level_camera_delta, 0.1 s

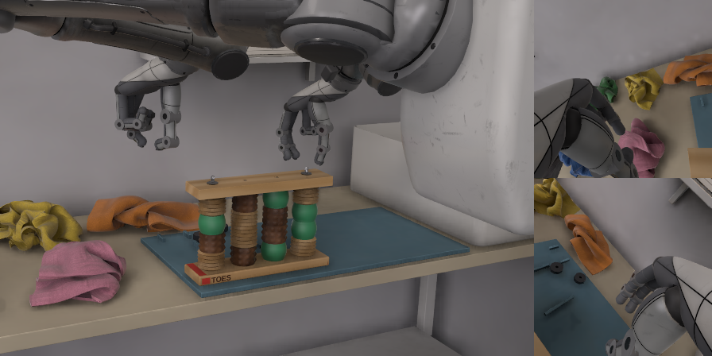R 78 320 1403, 1 100 -1, -73 1 68, 46, tips 14 21 134, 25 85 136, 6 81 135, -11 43 71. L -166 262 1175, -3 100 2, 84 4 -54, 9, tips 17 -32 122, 18 -69 124, 7 -47 78, -11 -43 71. Base. Camera 1288, 1 25 97, 100 -3 0

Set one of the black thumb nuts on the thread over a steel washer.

R463526506501481502497t500500500i500497500m500498500r500500499 L450480484499499498499t500500500i500500500m500500502r500500499 B500500500
